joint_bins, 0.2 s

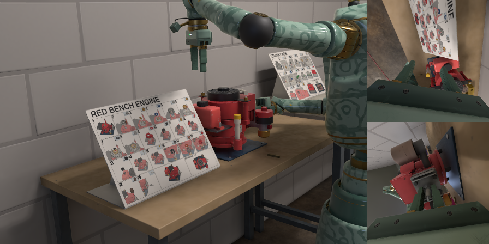R joints 19 11 -17 84 124 -77 30, 474 -20 860, 17 98 0, -13 2 -99, 20. L joints 115 66 -87 95 151 -137 -46, 470 403 1112, 0 0 -100, 79 -61 0, 64. Torso joints 303. Base. Camera -236 1563 1263, 54 -81 -24, -84 -55 -5

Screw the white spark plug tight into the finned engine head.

133 140 112 126 140 142 201 0 128 128 128 128 128 128 128 148 128 128 128 128
